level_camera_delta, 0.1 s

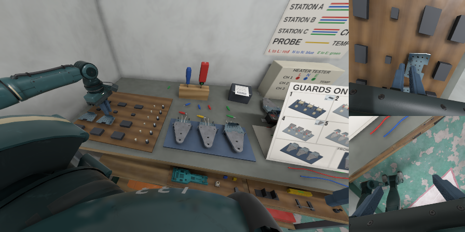R 434 341 36, 0 100 0, 87 0 -49, 110. L -341 386 452, 0 100 1, -22 1 -98, 12. Base. Head 29 43. Camera 451, 0 68 73, 100 0 0

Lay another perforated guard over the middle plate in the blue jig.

R500500500 L493509501500500501500 B500500500
